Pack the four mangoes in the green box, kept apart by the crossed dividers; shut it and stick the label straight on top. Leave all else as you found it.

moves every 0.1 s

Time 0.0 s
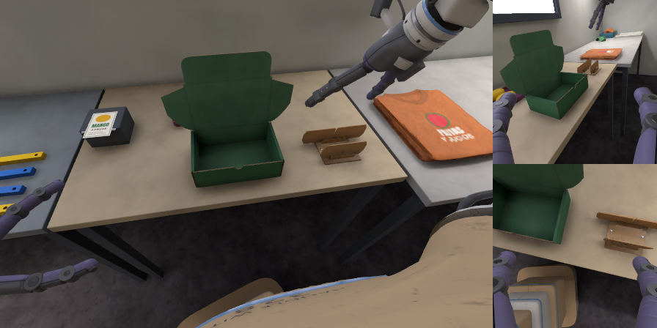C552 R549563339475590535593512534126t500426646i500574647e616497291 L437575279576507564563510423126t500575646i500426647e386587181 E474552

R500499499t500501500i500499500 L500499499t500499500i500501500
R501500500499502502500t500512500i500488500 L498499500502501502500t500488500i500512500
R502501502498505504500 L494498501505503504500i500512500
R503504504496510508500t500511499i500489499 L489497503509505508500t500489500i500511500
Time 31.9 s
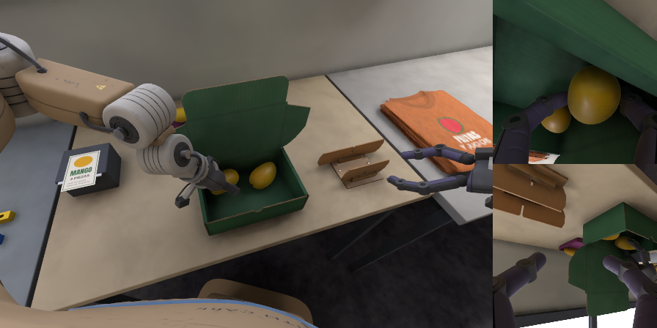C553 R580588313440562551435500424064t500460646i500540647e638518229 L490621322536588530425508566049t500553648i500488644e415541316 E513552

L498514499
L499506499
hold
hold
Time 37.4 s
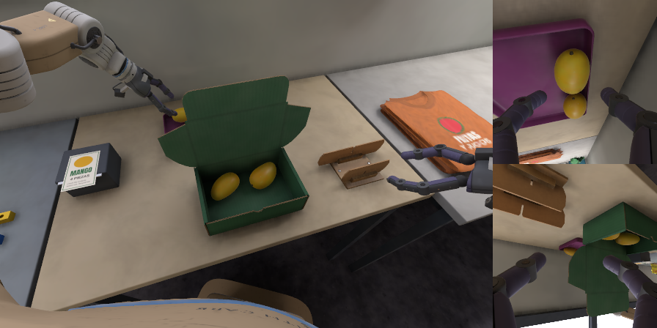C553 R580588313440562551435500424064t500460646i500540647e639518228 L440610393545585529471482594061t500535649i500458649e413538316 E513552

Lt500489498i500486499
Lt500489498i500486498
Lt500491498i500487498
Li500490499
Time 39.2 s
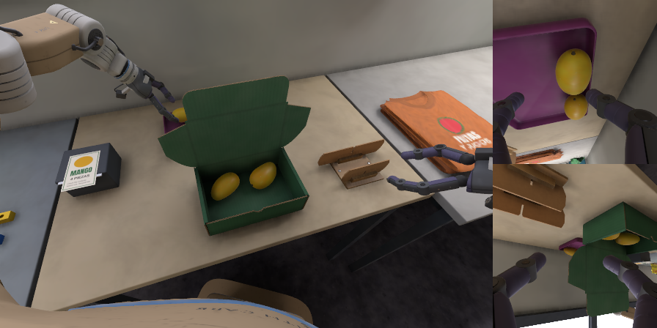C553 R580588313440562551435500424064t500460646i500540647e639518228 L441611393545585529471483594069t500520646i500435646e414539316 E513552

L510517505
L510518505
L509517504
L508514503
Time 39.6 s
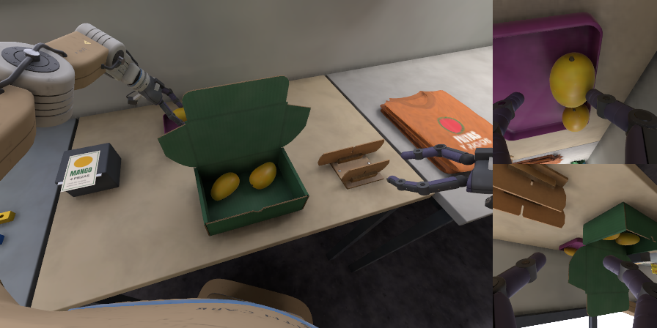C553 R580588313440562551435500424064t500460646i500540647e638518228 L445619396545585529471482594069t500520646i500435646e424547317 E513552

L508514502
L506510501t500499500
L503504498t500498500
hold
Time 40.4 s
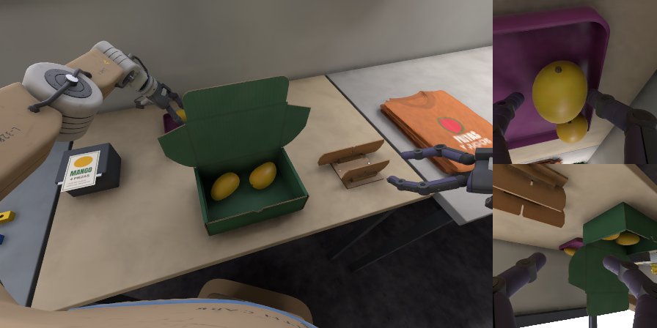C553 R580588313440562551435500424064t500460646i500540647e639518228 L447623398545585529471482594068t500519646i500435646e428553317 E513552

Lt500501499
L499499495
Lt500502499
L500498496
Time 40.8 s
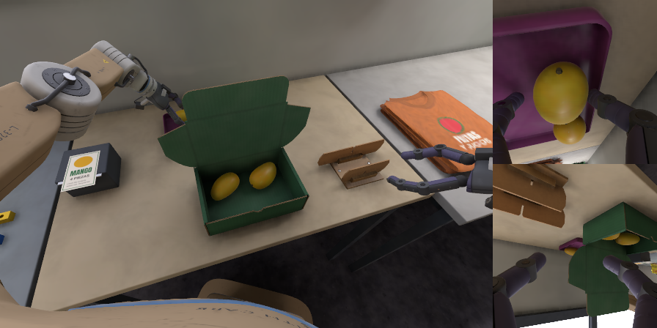C553 R580588313440562551435500424064t500460646i500540647e639518228 L447624398545585529471482594070t500521645i500435646e428553317 E513552

hold
Lt500499501
Lt500497502i500507501
Lt500491498i500514503
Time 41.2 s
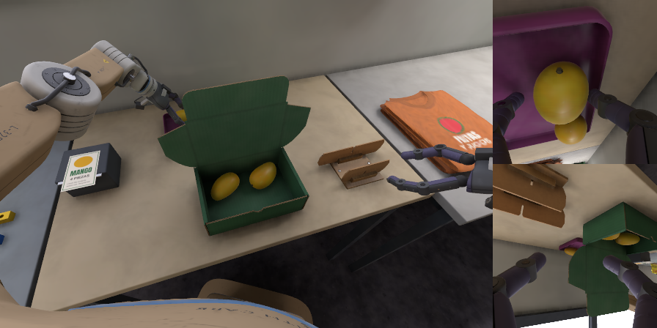C553 R580588313440562551435500424064t500460646i500540647e639518228 L447624398545585529471482594070t500521646i500435646e428553317 E513552

Lt500489496i500514503
Lt500490496i500514502
Lt500493498i500514501
Lt500495498i500514500
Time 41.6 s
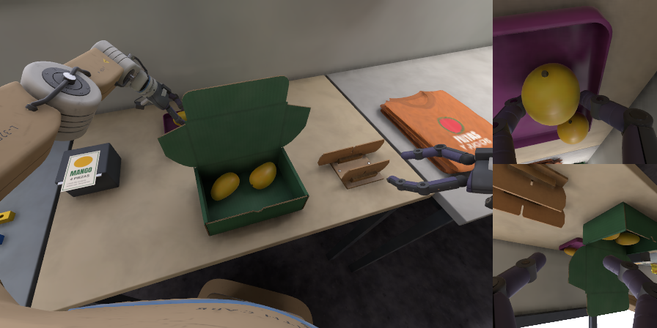C553 R580588313440562551435500424064t500460646i500540647e639518228 L447624398545585529471482594046t500512643i500449649e428553317 E513552

Li500514500
Li500514500
Li500514500
Li500514500
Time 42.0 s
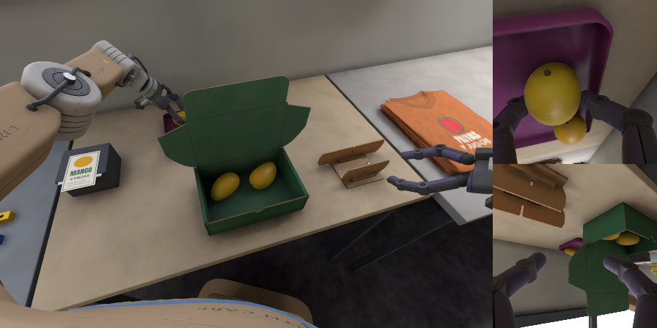C553 R580588313440562551435500424064t500460646i500540647e639518228 L448624398545585529471483594044t500512644i500452649e428553317 E513552

Li500513500
hold
hold
hold
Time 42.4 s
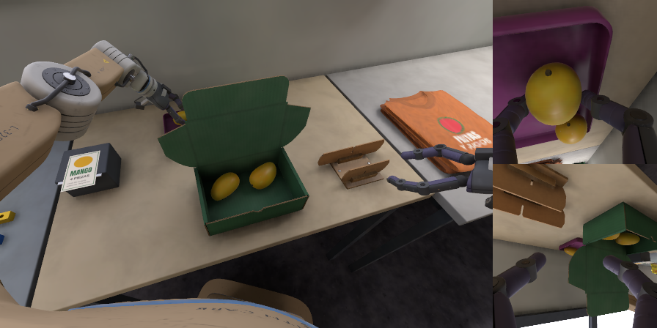C553 R580588313440562551435500424064t500460646i500540647e639518228 L448624398545585529471482594043t500513644i500453649e428553317 E513552

hold
L499488496e493489501
L498478495e486476503
L497465493e482468502
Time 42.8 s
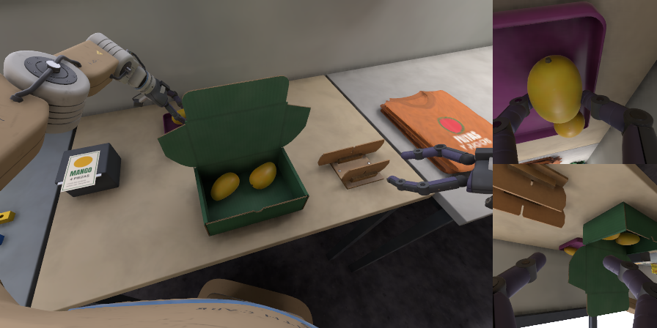C553 R580588313440562551435500424064t500460646i500540647e639518228 L447620397545584530471482594041t500512644i500455650e425547317 E513552

L497459488e477466499
L494459478498501500500e465466494
L491466466496503500500e456470488
L487479455494504500500e455481483
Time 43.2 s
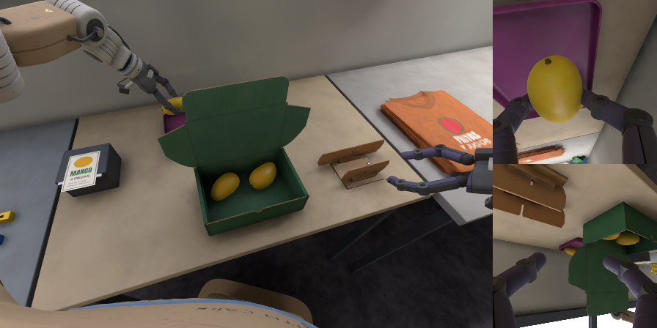C553 R580589313440562551435500424064t500460646i500540647e638518228 L445606392545585528472483595041t500512644i500455650e408533314 E513552

L485489449492504500500e459487481
L484494447492504501500
L484495446492504501500
L486495446492504500500
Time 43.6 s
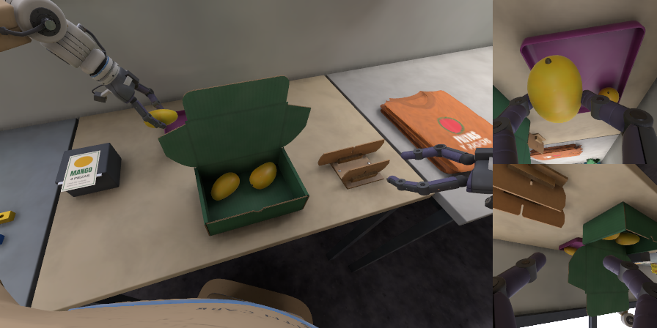C553 R580588313440562551435500424064t500460646i500540647e639518228 L439601368545588517478492597041t500512644i500455650e390529304 E513552

L487496446491504500500
L491496444491505501500
L497496444491505501500
L504497446491504501500
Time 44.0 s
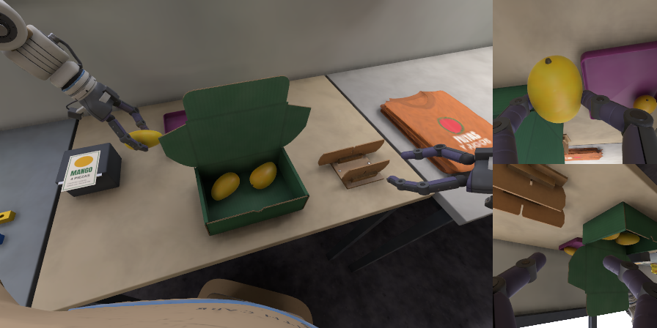C553 R580588313440562551435500424064t500460646i500540647e639518229 L435599346544590505484502599041t500512644i500455650e379529294 E513552

L510496446491504500500
L516497447491505500500
L522498449491505500500
L527499452492504500500e501497501
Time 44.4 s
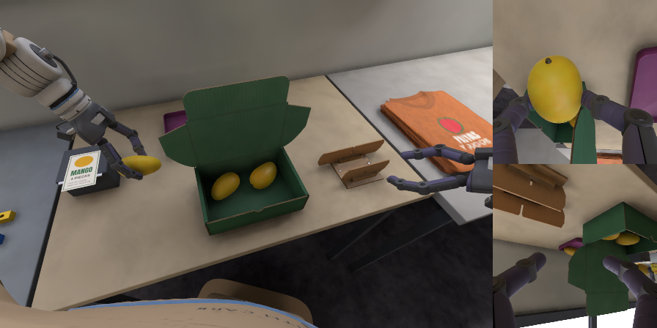C553 R580588313440562551435500424064t500460646i500540647e639518229 L441598324543590493491512599041t500512644i500455650e375530289 E513552

L532499454493505500500
L540498463496506499500
L548498475500506498500
L553499489504507496500
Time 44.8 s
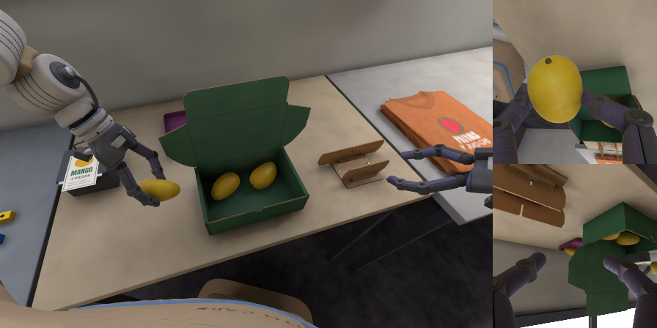C553 R580588313440562551435500424064t500460646i500540647e639518229 L457598309542590487498515599041t500512644i500455650e379528294 E513552

L555499498506507495500
L554499503507507495500e538494530
L555499506509507495500
L555499507509506495500
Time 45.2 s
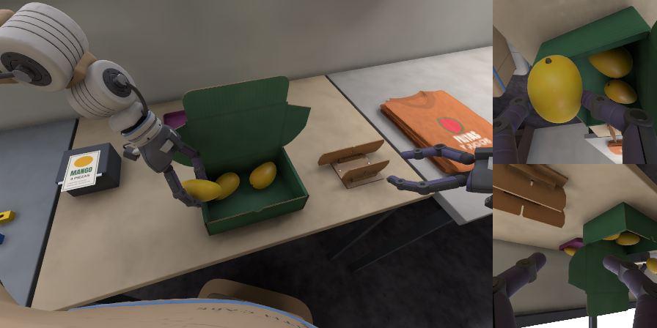C553 R580588313440562551435500424064t500460646i500540647e639518229 L480598311546588492510503599041t500512644i500455650e394526306 E513552

L556498507509506495500
L554499507509507495500
L553499506509507495500
L552499506509506495500
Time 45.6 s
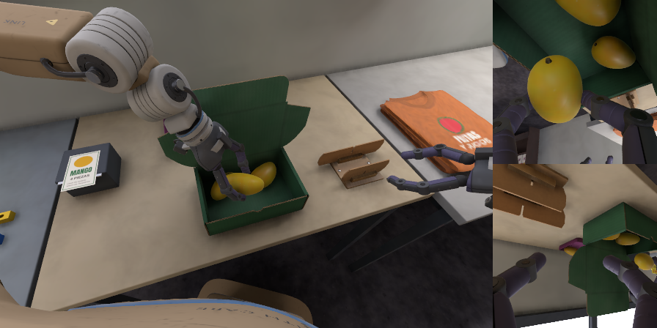C553 R580588313440562551435500424064t500460646i500540647e638518229 L500598314551586498519491598041t500512644i500455650e413526315 E513552

L547499506508505495500e541502508
L537500505507504496500e532501505
L526500503505503497500
L513499500
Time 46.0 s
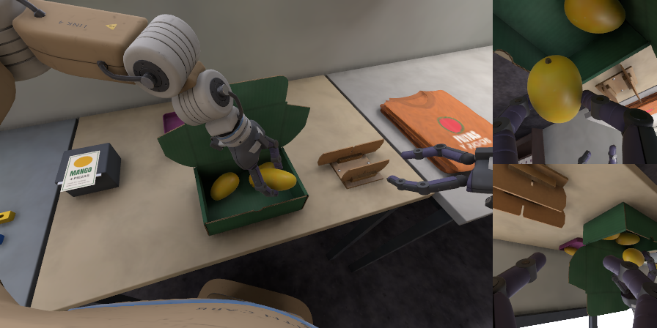C553 R580588313440562551435500424064t500460646i500540647e638518229 L519598317555583504526478594041t500512644i500455650e427527318 E513552

hold
hold
L499499499
hold
hold
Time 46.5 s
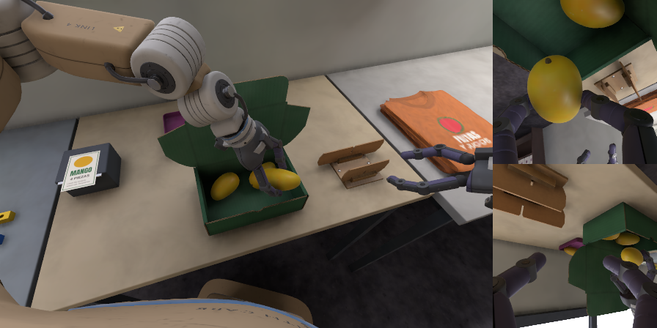C553 R580588313440562551435500424064t500460646i500540647e638518229 L520598317556583505526477594041t500512644i500455650e428527318 E513552

L499499500
L499499502
hold
hold
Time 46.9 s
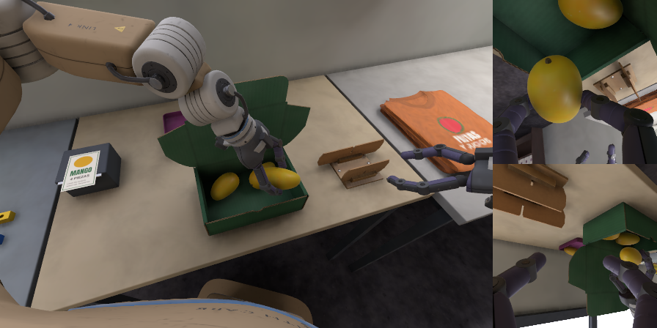C553 R580588313440562551435500424064t500460646i500540647e638518229 L520598318556583504526478594041t500512644i500455650e428527318 E513552

L498500499
L498506501
L497514503
L497522505
